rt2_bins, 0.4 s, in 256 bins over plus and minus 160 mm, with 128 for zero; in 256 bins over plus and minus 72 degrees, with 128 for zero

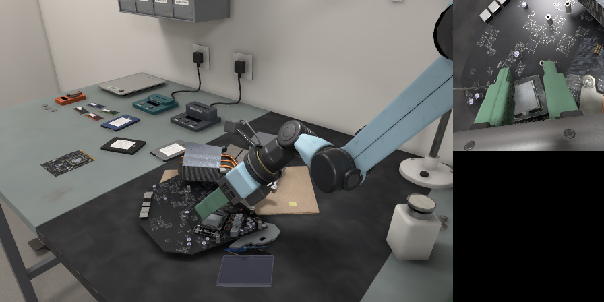R 422 279 40, 18 67 -72, 85 -47 -22, 34. Camera -105 277 443, 88 -5 -48, -6 -100 0

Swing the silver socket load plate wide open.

0 124 129 129 128 128 128 162
